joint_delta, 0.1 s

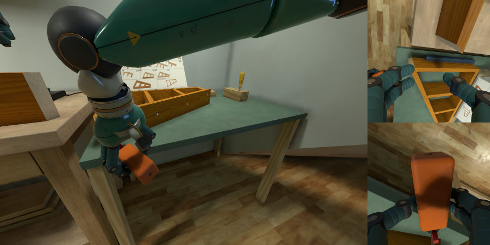R joints 100 15 -88 89 -112 76 139, 432 117 31, 27 4 -96, -75 64 -19, 35, tips 0 -23 143, 12 29 148, -12 30 148. L joints 129 97 -101 113 -81 75 70, 480 352 292, 35 1 -94, 81 49 31, 44, tips 0 31 145, 12 -30 147, -12 -30 147. Torso joints 457. Base. Head 0 25. Camera 197 -2 235, 91 0 -42, 0 -100 0

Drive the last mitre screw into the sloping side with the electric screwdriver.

R501491507477500490487485t500530486i500468487m500468487 L497499498495501497495499t500500500i500500500m500500500 B500500500
